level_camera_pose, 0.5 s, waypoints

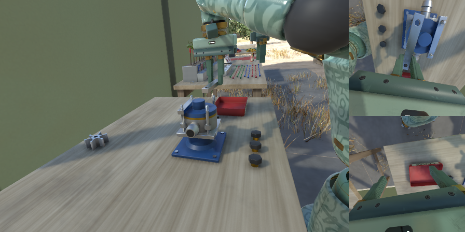R 379 96 857, 0 100 0, -29 0 -96, 110. L 111 109 539, 0 100 1, -88 0 48, 18. Base. Camera 309, -4 36 93, 99 11 0
R595524464500600500471500404110 L528527385500600501412500548018 B500500500

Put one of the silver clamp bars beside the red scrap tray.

L561524403500600500457500590000
